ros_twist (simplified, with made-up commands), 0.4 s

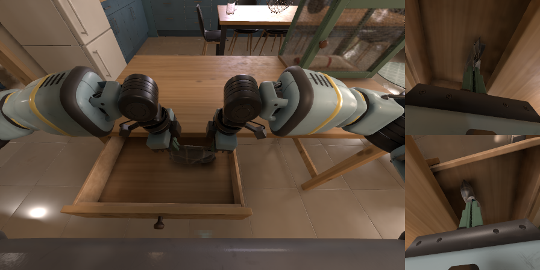R 462 -39 821, 10 18 -98, -100 1 -9, 2. L 465 90 820, 9 -17 -98, 99 -2 10, 3. Base. Head 0 52. Camera 222 0 1192, 62 0 -79, 0 -100 0

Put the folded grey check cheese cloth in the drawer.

right_twist: {linear: {x: -0.060, y: -0.003, z: -0.041}, angular: {x: 0.00, y: 0.00, z: 0.00}}
right_gripper: {position: 0.000}
left_twist: {linear: {x: -0.062, y: 0.000, z: -0.041}, angular: {x: 0.00, y: 0.00, z: 0.00}}
left_gripper: {position: 0.002}
cmd_vel: {linear: {x: 0.000, y: 0.000}, angular: {z: 0.000}}
head: {pan: 0.00, tilt: 0.00}
